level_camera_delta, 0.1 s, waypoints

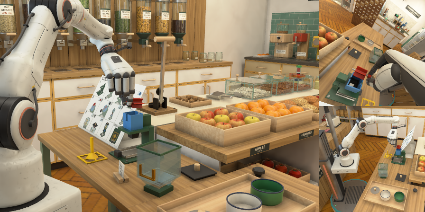R -124 280 1281, 8 100 2, 51 -2 -86, 1, tips 21 49 176, 23 80 178, 9 64 89, -15 60 80, -31 60 72. Base. Camera 515, 0 23 97, 100 -1 0

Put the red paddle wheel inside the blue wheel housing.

R489508509499488499499t502515495i502485495m500500500r500500500l501500500 B500500500
